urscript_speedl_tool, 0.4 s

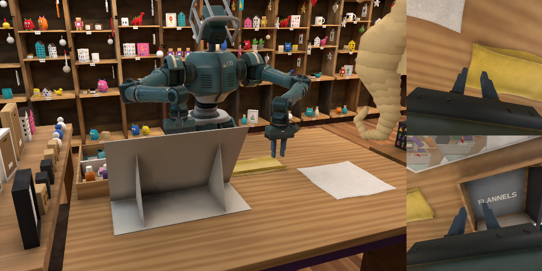R -89 450 1125, 1 100 1, -95 1 -30, 35. L 304 517 1240, 0 100 0, -95 0 -30, 29. Base. Camera 560, 0 33 94, 100 1 0

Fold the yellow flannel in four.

speedl(in_tool([0.000, 0.000, 0.000, 0.00, 0.00, 0.00]), a=5) # right
rq_move(173) # right
speedl(in_tool([-0.002, 0.003, 0.038, -0.06, 0.00, 0.01]), a=5) # left
rq_move(187) # left
set_base([0.000, 0.000, 0.000])
